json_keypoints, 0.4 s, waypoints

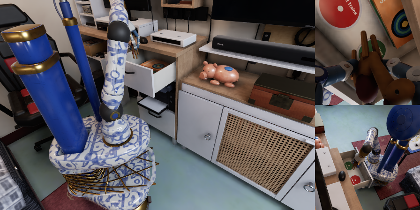R 188 396 876, 24 -5 -97, 92 -30 25, 27, tips 0 -21 147, 18 11 145, -19 13 145. Camera 258 -631 1200, 4 80 -60, 100 -8 -5
{"arm": {"points": [158.6, 402.3, 992.0, 166.2, 403.2, 870.0, 209.3, 389.3, 881.6], "thumb": [0.0, -20.7, 146.6], "index": [17.6, 10.9, 145.5], "middle": [-18.8, 12.8, 145.4]}}

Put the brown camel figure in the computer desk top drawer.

{"arm": {"points": [164.9, 415.4, 906.7, 172.8, 388.4, 789.0, 202.1, 381.0, 796.8], "thumb": [-2.0, -2.6, 138.4], "index": [15.3, 1.9, 143.1], "middle": [-3.3, -6.0, 132.8]}}
